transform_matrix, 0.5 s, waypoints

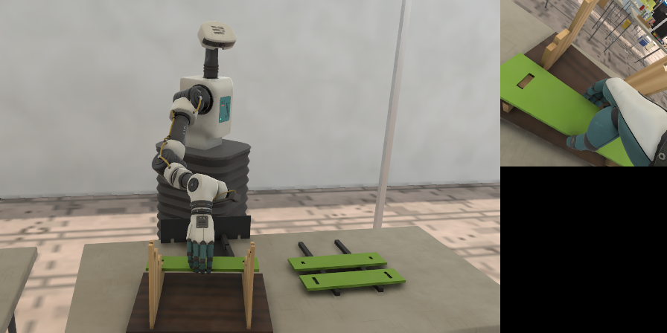R 455 -690 86, 2 1 -100, 56 -83 0, 70, tips 15 4 125, 21 89 125, 4 89 125, -12 89 122, -28 85 109. Base. Camera 1142 -1732 746, -45 85 -28, 87 49 5
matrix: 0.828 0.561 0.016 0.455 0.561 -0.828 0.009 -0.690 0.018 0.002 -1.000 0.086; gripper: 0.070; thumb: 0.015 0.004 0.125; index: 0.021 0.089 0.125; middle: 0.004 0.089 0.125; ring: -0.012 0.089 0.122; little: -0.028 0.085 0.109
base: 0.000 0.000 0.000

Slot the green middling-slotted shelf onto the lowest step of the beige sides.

matrix: 0.828 0.561 0.002 0.455 0.561 -0.828 0.011 -0.690 0.008 -0.008 -1.000 0.076; gripper: 0.055; thumb: 0.017 0.049 0.116; index: 0.021 0.062 0.122; middle: 0.004 0.075 0.123; ring: -0.011 0.081 0.121; little: -0.027 0.086 0.109
